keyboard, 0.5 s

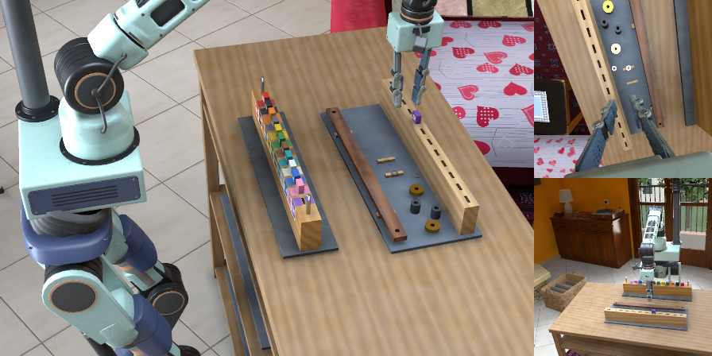R 278 1000 1487, -1 100 0, -97 -1 -23, 30. Base. Camera 1169, -1 63 77, 100 1 0

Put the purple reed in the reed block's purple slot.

> d26 f57 w25
